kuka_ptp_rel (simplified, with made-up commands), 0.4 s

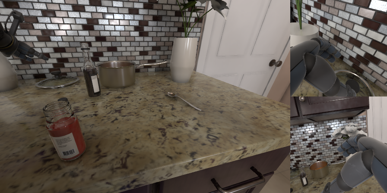R joints 64 40 -30 129 -105 57 -115, 423 -61 329, -9 85 -52, 88 31 36, 83, tips 17 -11 104, 26 92 107, 7 92 107. L joints -1 47 36 111 9 -78 106, 427 684 129, 76 19 -62, 24 -97 -1, 72, tips 17 3 105, 26 -84 107, 7 -84 107. Torso joints 346. Camera 233 48 187, 77 47 -43, 52 -86 0

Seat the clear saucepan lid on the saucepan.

R: PTP_REL {A1 -0.04, A2 0.06, A3 0.04, A4 0.15, A5 -0.04, A6 0.01, A7 0.10}
L: PTP_REL {A1 7.51, A2 -0.16, A3 -10.29, A4 -9.13, A5 -7.03, A6 0.14, A7 6.47}
L: GRIP(72.0)
